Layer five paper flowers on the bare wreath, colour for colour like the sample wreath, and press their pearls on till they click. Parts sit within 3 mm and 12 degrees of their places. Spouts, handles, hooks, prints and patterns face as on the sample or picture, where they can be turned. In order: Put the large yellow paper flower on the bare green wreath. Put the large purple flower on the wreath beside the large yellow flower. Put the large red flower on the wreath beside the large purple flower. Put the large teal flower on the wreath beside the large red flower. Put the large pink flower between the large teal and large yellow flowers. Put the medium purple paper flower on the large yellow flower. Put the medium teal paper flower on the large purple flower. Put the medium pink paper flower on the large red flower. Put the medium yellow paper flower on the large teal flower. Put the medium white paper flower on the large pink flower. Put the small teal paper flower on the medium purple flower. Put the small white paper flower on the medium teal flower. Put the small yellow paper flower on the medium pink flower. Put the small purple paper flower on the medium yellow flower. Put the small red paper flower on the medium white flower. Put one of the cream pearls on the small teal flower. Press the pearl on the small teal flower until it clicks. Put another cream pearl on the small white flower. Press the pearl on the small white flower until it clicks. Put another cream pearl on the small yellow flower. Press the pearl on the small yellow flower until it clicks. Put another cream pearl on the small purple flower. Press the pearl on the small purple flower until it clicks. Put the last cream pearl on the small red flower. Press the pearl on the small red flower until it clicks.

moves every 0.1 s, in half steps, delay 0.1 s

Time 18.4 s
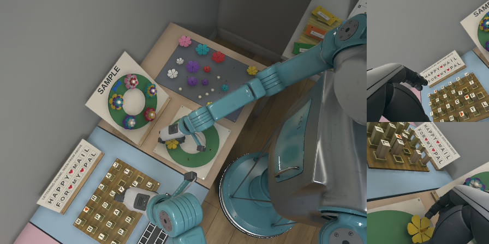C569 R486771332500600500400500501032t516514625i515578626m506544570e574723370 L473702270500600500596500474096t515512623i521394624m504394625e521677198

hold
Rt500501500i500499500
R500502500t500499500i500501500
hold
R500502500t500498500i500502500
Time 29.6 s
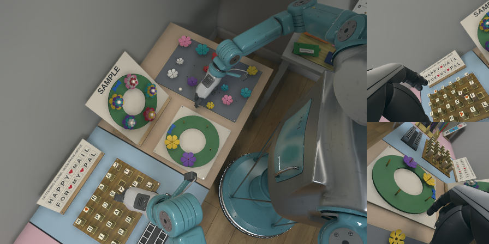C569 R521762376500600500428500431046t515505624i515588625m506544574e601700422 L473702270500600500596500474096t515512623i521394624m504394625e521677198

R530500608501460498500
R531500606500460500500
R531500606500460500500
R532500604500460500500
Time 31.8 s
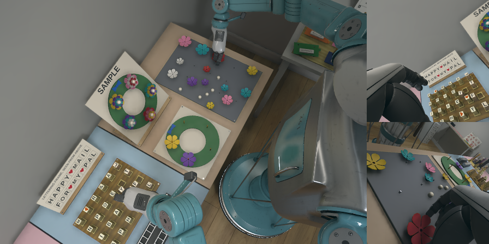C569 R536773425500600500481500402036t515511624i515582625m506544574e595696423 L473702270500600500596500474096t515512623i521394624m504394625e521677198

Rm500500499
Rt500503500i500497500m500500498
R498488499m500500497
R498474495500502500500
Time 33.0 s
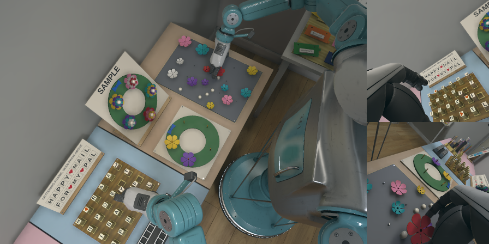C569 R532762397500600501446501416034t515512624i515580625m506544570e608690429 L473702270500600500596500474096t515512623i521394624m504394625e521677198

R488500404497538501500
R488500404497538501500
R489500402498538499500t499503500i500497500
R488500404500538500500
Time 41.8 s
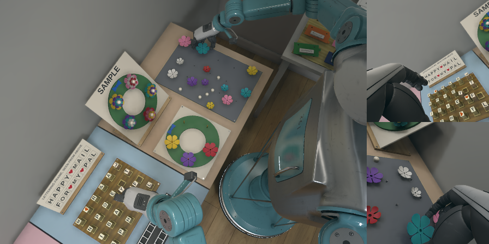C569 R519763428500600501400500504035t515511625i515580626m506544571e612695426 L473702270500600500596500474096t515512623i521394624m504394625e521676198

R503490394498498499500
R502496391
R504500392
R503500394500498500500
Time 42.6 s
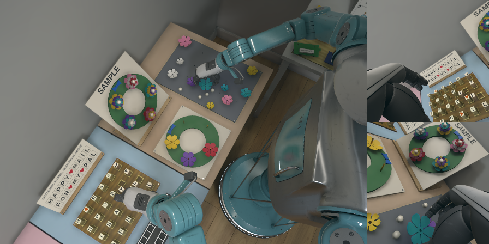C569 R520762382500600500400500503035t515512625i516579626m506544571e611712412 L473702270500600500596500474096t515512623i521394624m504394625e521676198

R503500394500498500500
R502500395
R502500400500498500500
R502502409
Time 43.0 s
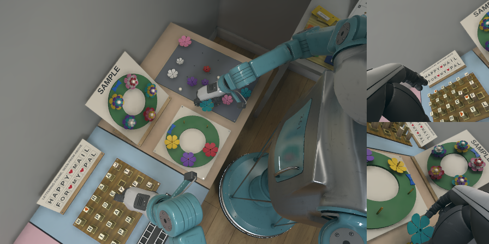C569 R520762360500600500400500502034t516512625i516579626m506544571e606721399 L473702270500600500596500474096t515512623i521394624m504394625e521676198

R502504425
R502506443t500503500i500497500
R503510463
R501512480
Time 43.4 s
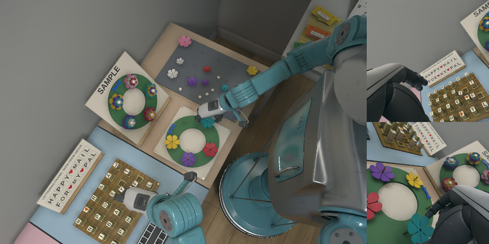C569 R521763347500600500400500501034t516512625i515579626m506544571e603726390 L473702270500600500596500474096t515512623i521394624m504394625e521676198

hold
R501502498
hold
hold
hold
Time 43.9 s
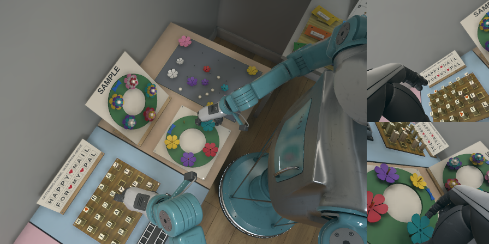C569 R521764346500600500400500501033t516513625i515579626m506544571e603726389 L473702270500600500596500474096t515512623i521394624m504394625e521676198

R499502502
R499504502
R499506502
R500508500
R500510500
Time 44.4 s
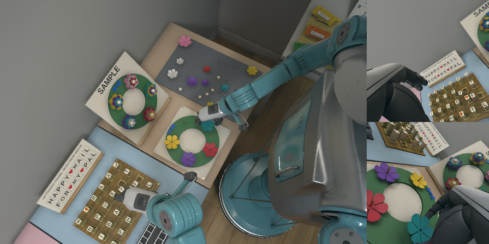C569 R521765347500600500400500501033t516513625i515578626m506544571e604726389 L473702270500600500596500474096t515512623i521394624m504394625e521676198

R500510500t500503499i500497499
R500514500
R501518498
R501518498
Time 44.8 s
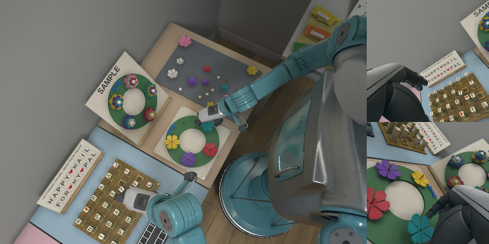C569 R521767347500600500400500501032t516513624i515578625m506544571e604726389 L473702270500600500596500474096t515512623i521394624m504394625e521676198

R500516500
R500514500
R500512500
hold
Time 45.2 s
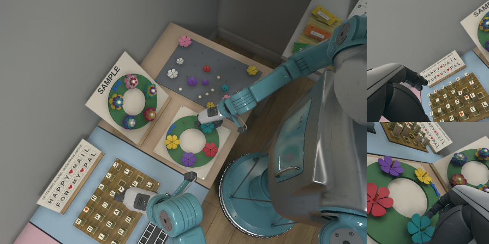C569 R521771347500600500400500501032t516514624i515578625m506544571e605727389 L473702270500600500596500474096t515512623i521394624m504394625e521676198

hold
hold
Rt500501500i500499500
R500502500t500499500i500501500
R500504500e498498508
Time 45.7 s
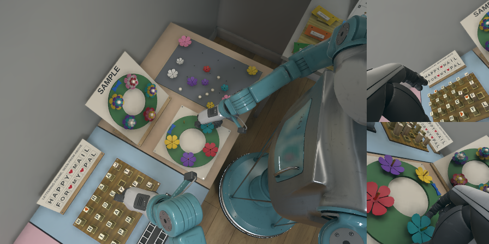C569 R521771347500600500400500501032t516514624i515578625m506544571e605727389 L473702270500600500596500474096t515512623i521394624m504394625e521676198

Rt500498500i500502500
Rt500497500i500502500
R500494500t500497500i500503500
R499484502t500493500i500508500m500500501
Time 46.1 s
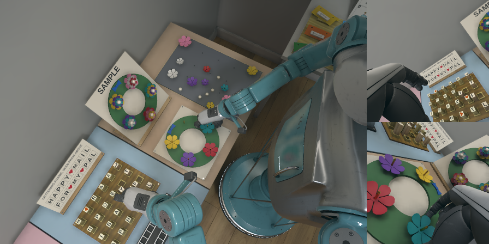C569 R521771347500600500400500501036t516511624i515581625m506544571e604726389 L473702270500600500596500474096t515512623i521394624m504394625e521676198

R498472508m500500503
R494462529500502500500
R489456553500504500500m500500502
R484466579500506500500t499500500m500500501
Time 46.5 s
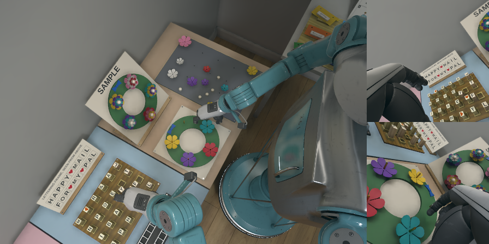C569 R520764352500600500400500502045t516505624i515588625m506544573e604724394 L473702270500600500596500474096t515512623i521394624m504394625e521676198

R479482599500506500500
R477494607500508500500
R476498609500508500500
R478500610500508500500
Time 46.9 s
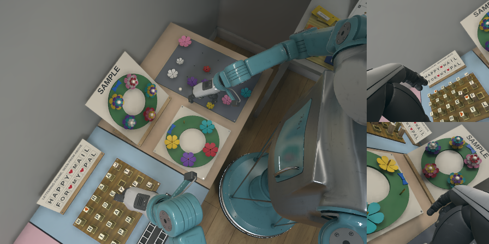C569 R515761374500600500400500508045t515505624i515588625m506544574e605718405 L473702271500600500596500474096t515512623i521394624m504394625e521676198

R478500610502508501500
R478502610502510501500
R476500609500510500500
R477500607500508500500
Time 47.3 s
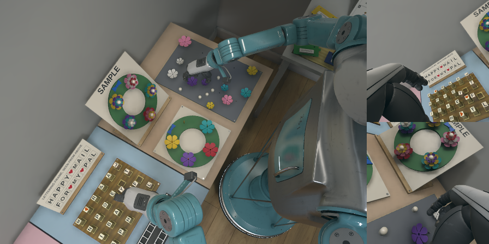C569 R510762397500600500401500514045t515505624i515588625m506544574e605711413 L473702270500600500596500474096t515512623i521394624m504394625e521676198

R477500607500508500500
R478500608500508500500
R478500610502508501500
R478500610502508501500
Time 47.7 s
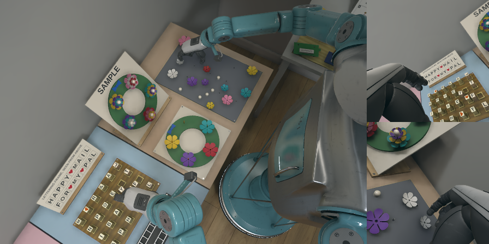C569 R506762420500600500402500520045t515505624i515588625m506544574e601706418 L473702270500600500596500474096t515512623i521394624m504394625e521676198

R477502607500508500500
R478508601500508500500
R480518588502508501500
R486532562
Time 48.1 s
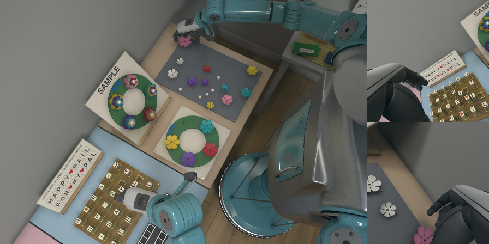C569 R501763441500600499403500525045t515505624i515588625m506544574e593703419 L473702271500600500596500474096t515512623i521394624m504394625e521676198

R493540539502504501500
R497536519
R499524506
R500512500
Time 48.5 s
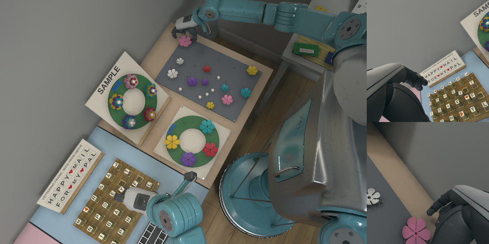C569 R500770446500600500404500527045t515505624i515588625m506544574e588704416 L473702270500600500596500474096t515512623i521394624m504394625e521676198

hold
R500500500
hold
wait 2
R500510500t500504500i500496500
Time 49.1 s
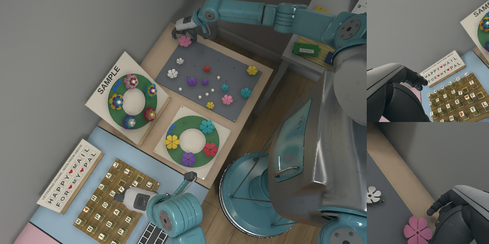C569 R500771446500600500404500527045t515505624i515588625m506544574e588704416 L473702270500600500596500474096t515512623i521394624m504394625e521676198

R500518500t500506500i500494500
R500514500t500506500i500494500
Rt500505500i500494500
R502500501500502500500t500504500i500495500
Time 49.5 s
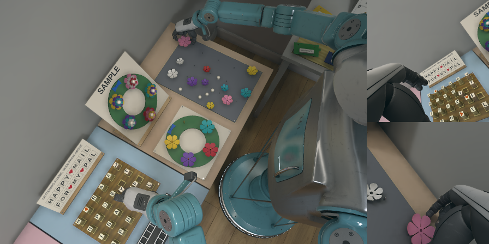C569 R500773447500600500404500527036t515511624i515582625m506544574e587704415 L473702270500600500596500474096t515512623i521394624m504394625e521676198

Rt500501500i500498500
Rm500500498
R500498500
R498486499t500503500i500497500m500500497
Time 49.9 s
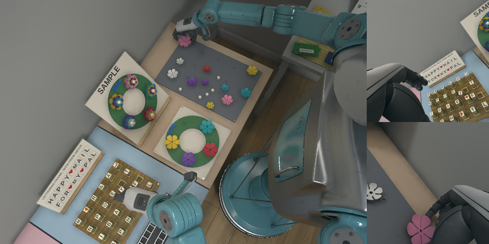C569 R500773447500600500404500528036t515511624i515581625m506544573e587705415 L473702270500600500596500474096t515512623i521394624m504394625e521676198

R498472495
R503456477500498500500
R506448454500496500500t500503500
R506458422500492500500e537496515
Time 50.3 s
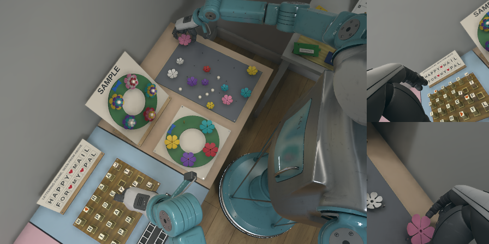C569 R501765442500600500404500526035t515511624i515580625m506544571e593703418 L473702271500600500596500474096t515512623i521394624m504394625e521676198

R506476400498492499500
R505492388498490499500
R505498386500490500500
R503500385500490500500
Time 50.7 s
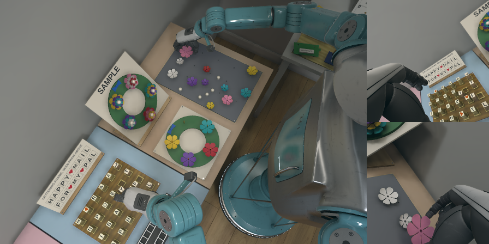C569 R502761420500600501402500520035t515512624i515580625m506544571e598706417 L473702270500600500596500474096t515512623i521394624m504394625e521676198

R502500386498490499500
R499500387498490499500
R499500387500492500500
R497500388500492500500
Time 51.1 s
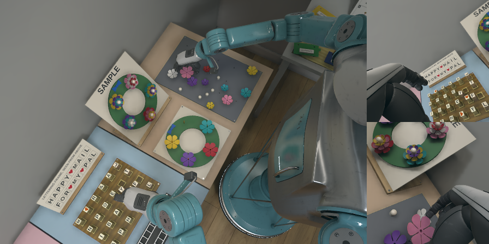C569 R502762399500600500401500514035t515512624i515580625m506544571e597711412 L473702270500600500596500474096t515512623i521394624m504394625e521676198

R495500387498490499500
R493500386498490499500
R492500388500490500500
R491500394500490500500
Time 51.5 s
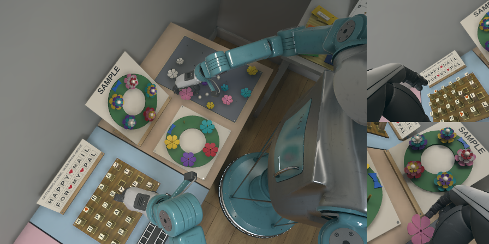C569 R501762375500600500400500508034t515512624i515580625m506544571e593717403 L473702271500600500596500474096t515512623i521394624m504394625e521676198

R492500402500492500500
R493504418500494500500
R494506436500494500500t500503500i500497500
R496510460
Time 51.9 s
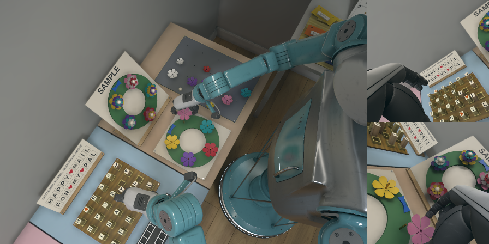C569 R499762354500600500400500502034t515512624i515579625m506544571e586722390 L473702270500600500596500474096t515512623i521394624m504394625e521676198

R498510479
R499508493t501503500
hold
hold
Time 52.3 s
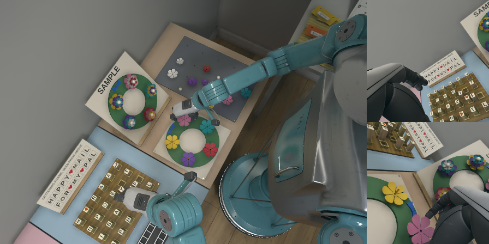C569 R498764351500600500400500501033t515513624i515579625m506544571e585723388 L473702270500600500596500474096t515512623i521394624m504394625e521676198

hold
R500502500
R498504499
R498506499
R500506500
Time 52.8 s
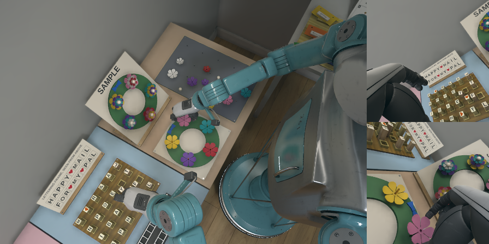C569 R498764351500600500400500501033t515513624i515579625m506544571e585723388 L473702270500600500596500474096t515512623i521394624m504394625e521676198

R500508500e499498506
R500512500
R500514500t499503500i500497500
R500518500
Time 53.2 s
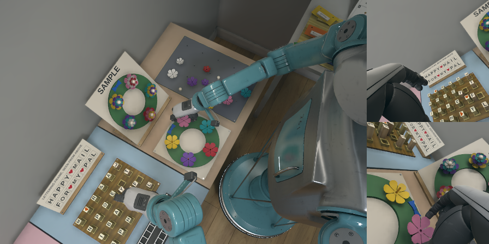C569 R498766351500600500400500501033t515513624i515579625m506544571e585723389 L473702270500600500596500474096t515512623i521394624m504394625e521676198

R500518500
R500516500
R500514500
R500512500
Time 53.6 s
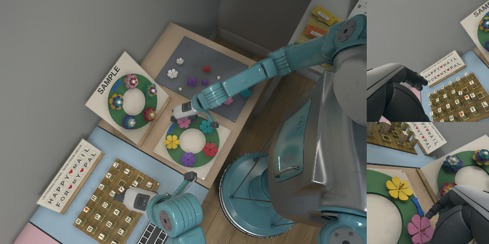C569 R498770351500600500400500501032t514514624i515578625m506544571e586724388 L473702270500600500596500474096t515512623i521394624m504394625e521676198

hold
hold
hold
R500502500t500501500i500499500
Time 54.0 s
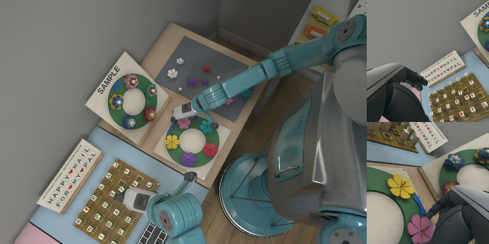C569 R498771351500600500400500501032t514514624i515578625m506544571e586724388 L473702270500600500596500474096t515512623i521394624m504394625e521676198

Rt500499500i500501500
R500502500
R500502500t500498500i500502500
Rt500497500i500502500
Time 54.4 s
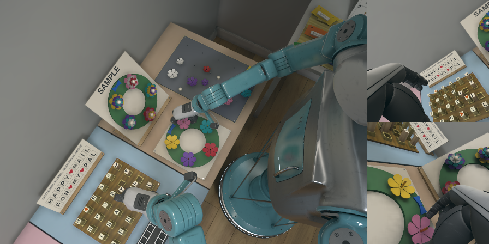C569 R498771351500600500400500501033t514513624i515579625m506544571e586724388 L473702270500600500596500474096t515512623i521394624m504394625e521676198

R502496501t500497500i500503500
R501484503t500495500i500506500m500500501
R501472507500498500500m500500503
R505458530500490500500t501498500
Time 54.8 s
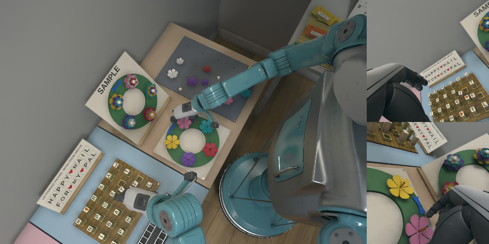C569 R498769352500600500400500500041t514508624i515585625m506543572e586723389 L473702270500600500596500474096t515512623i521394624m504394625e521676198

R510454559500484500500m500500502
R516468587500478500500m500500501
R521484605500472500500
R521496612500470500500
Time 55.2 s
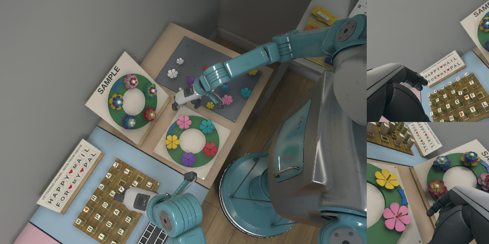C569 R502762368500600500401500485042t515507624i515586625m506543574e591716404 L473702270500600500596500474096t515512623i521394624m504394625e521676198

R521500612500470500500
R520508607498472499500
R518516597498476499500
R513528572500482500500
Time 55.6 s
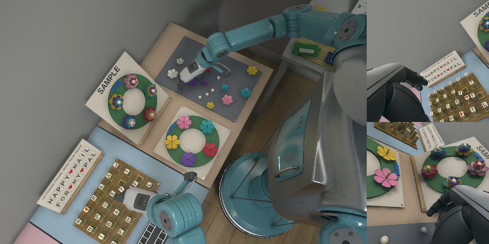C569 R506763391500600500406500465042t515507624i515586625m506543574e597705418 L473702270500600500596500474096t515512623i521394624m504394625e521676198

R509540545500488500500
R504536522500494500500
R502526505
R500514500
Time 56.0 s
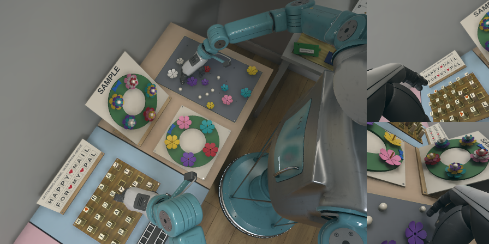C569 R507769397500600500408500460042t515507624i515586625m506543574e597704418 L473702270500600500596500474096t515512623i521394624m504394625e521676198

hold
R500500500
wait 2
R500510500t500505500i501496500
R500518500
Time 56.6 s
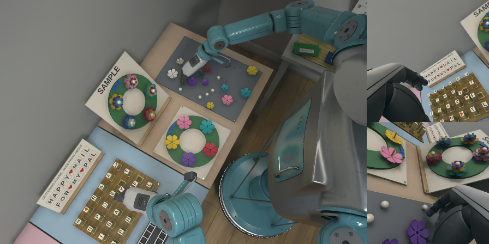C569 R507771397500600500408500460042t515507624i515586625m506543574e597705418 L473702270500600500596500474096t515512623i521394624m504394625e521676198

R501514498i500495500
Rt500504500i500495500
Ri500495500
Rt500503500i500495500
